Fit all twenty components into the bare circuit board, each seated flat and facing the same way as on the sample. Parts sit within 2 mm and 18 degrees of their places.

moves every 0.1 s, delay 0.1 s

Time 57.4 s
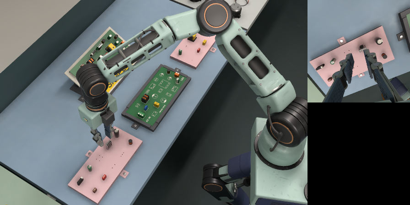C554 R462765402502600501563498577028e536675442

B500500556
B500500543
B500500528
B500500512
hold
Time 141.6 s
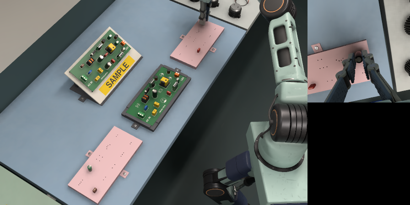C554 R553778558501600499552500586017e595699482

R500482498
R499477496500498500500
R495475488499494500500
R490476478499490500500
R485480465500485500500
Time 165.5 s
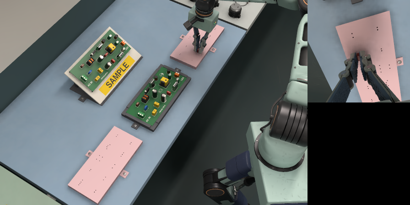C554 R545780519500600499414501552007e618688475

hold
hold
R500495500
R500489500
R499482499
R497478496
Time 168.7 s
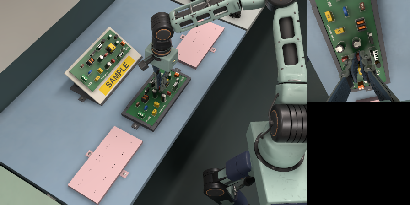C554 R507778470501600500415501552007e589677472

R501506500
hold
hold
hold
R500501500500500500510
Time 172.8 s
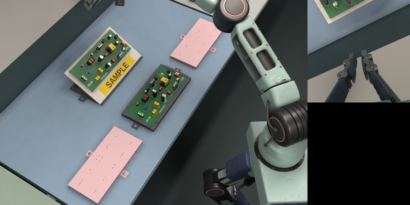C554 R445733528452583529437490423013e556693470

hold
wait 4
R500499500
R500498500499501500500
R502498501497502501500
R504498503495504502500
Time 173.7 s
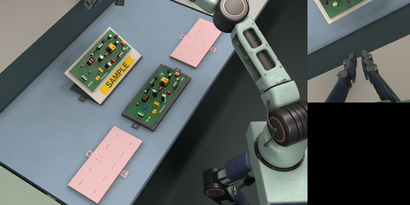C554 R445732528452583528435488425013e556693470

R507499507492506504500
R509499508490508506500
R512500509487511507500
R514499510484512507500
R515500511481514508500
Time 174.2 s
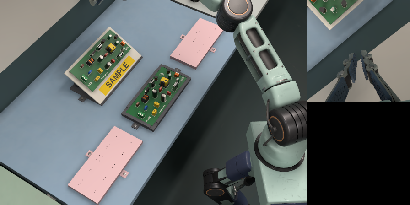C554 R451732532447582519426466442013e560695473

R517502513480516509500
R519501514479516510500
R519501514477517511500
R519501514477518511500
R521501515476518511500
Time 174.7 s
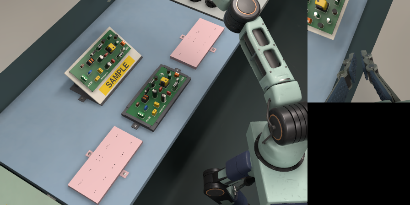C554 R461732540435576505424436488013e569701479

R521501515476518511500
R520502514476518511500
R520501514476518511500e528509508
R520501514477518510500e530503505
R519501512479516510500e530499504
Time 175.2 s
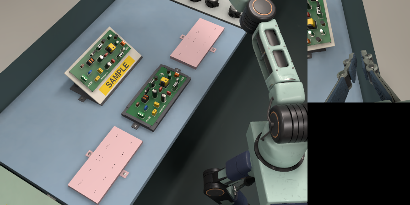C554 R472733547421562499444430544013e584706483

R518501512480515510500e528499503
R517503512481514508500e525502501
R514507510483513508500e524503501
R511516507486511507500e522504501
R511527506488509505500e518506501
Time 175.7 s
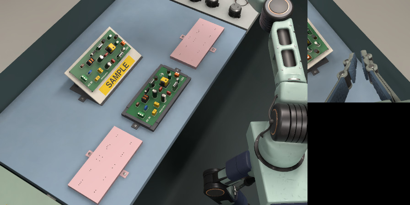C554 R480737553413549502471444577013e598707484

R508537505491507504500e512508502
R505543504494505503500e506509502
R503547502e500512503
R501547501499501500500e496512502
R500545500e494515503
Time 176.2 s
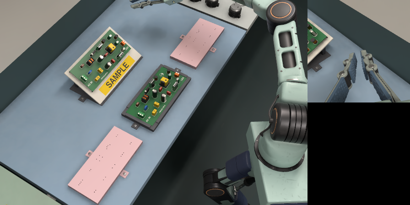C554 R483760554411545504480451585013e600713485

R500540500e494516503
R501529501e496512501
R500520500e497509501
R500509500e499504500
Re498500501
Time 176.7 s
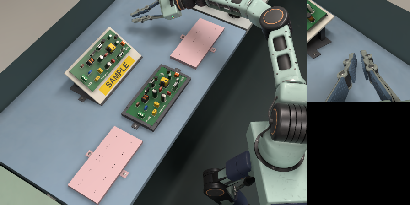C554 R483774555411545505480451585013e599719486

R500500500
hold
hold
R500499499
B500499500
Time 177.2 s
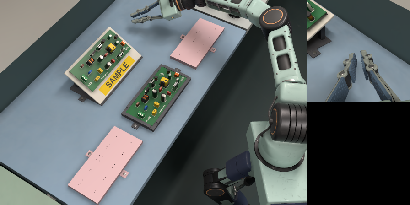C554 R483774554411545505480451585013e598719486

R499500499 B499499500
R499501498 B499498500
R499500497 B499497500
R499500497 B498497500
R498500497 B498497500
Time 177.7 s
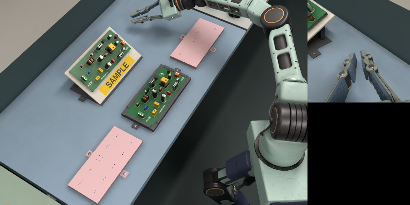C554 R483774554411545505480451585013e600718487

R498499496 B498496500
R497500495 B498495500
R498501495 B497495500
R498500494 B497495500
R497500494 B497494500
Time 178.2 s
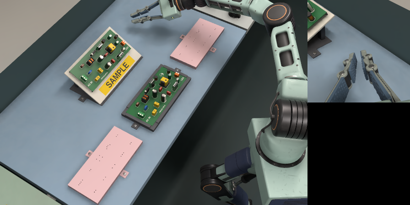C554 R483774554411545505480451585013e602717489

R497500493 B496493500
R497500493 B496493500
R497499493 B496492500
R495500491 B496492500
R496501492 B496491500
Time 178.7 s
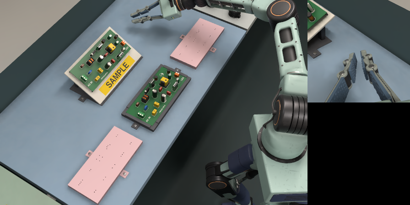C554 R483774554411545505480451585013e605716493

R496500491 B495491500
R495500490 B495491500
R495500490 B495490500
R495500489 B495490500
R495500490 B494489500
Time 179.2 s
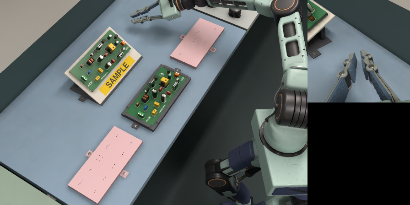C554 R482774554411545505480451585013e609714498

R495500488 B494489500
R494500488 B494489500
R494500488 B494488500
R494499488 B493488500
R494500488 B493488500
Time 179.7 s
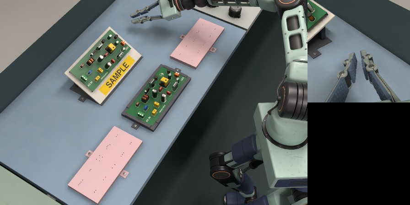C554 R483774554411545505480451585013e613712505

R494500487 B493487500
R493500486 B494486500
R493500486 B493486500
R493500486 B493487500
R494500486 B493487500
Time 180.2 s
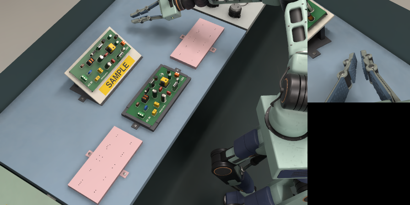C554 R482774554411545505480451585013e617710512

R493500486 B493486500
R493500485 B492485500
R493500485 B492485500
R493500485 B492485500
R493500485 B492485500
